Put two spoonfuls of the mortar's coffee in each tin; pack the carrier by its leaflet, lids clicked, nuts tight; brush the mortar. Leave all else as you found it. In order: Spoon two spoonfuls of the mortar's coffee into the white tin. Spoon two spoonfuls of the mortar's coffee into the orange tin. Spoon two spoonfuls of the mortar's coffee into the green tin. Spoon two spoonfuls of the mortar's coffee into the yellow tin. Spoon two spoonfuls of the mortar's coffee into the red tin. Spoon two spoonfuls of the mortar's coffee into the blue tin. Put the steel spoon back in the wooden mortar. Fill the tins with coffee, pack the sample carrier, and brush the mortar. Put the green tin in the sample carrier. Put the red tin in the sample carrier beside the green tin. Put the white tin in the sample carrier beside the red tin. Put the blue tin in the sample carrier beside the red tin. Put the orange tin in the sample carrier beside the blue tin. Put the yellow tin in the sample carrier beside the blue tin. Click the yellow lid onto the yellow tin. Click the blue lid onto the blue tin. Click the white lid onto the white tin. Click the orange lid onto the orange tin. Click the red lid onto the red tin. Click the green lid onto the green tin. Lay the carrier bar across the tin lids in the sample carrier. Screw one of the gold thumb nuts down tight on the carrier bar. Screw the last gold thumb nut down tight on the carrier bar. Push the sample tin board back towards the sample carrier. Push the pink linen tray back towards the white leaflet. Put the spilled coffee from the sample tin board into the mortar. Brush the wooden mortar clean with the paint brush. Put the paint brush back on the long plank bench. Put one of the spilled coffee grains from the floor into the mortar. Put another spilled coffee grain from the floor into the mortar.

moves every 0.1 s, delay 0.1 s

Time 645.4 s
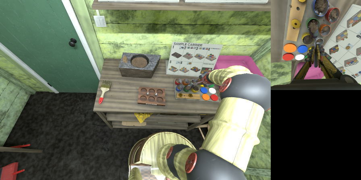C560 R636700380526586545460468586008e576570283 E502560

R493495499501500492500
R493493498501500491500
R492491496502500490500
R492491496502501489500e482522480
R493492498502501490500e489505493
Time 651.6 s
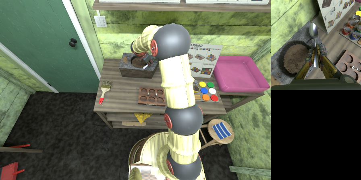C560 R534684420542584533565497424008e528561318 E502560

R484498507491486492500
R484498507492486492500
R484499507492486492500
R483499507491486492500
R484499507491486491500
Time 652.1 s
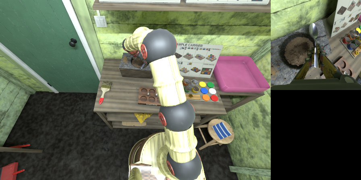C560 R526684424547583530579476443008e523566321 E502560

R484498507492486491500
R484498507492487492500
R485499506492488493500
R487501505493489493500
R491503504495491495500
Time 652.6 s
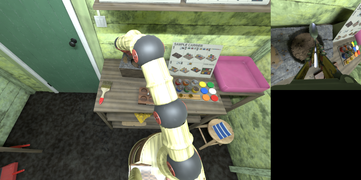C560 R516685429553580528584454472008e515575326 E502560

R496507502497495497500
R500510500
R501510499
R501506498
R501502498
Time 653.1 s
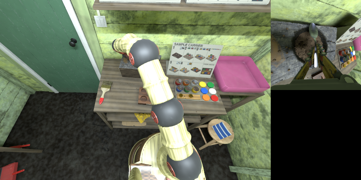C560 R514690430554579528584450479008e513579328 E502560

hold
hold
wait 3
R502497499
hold
hold
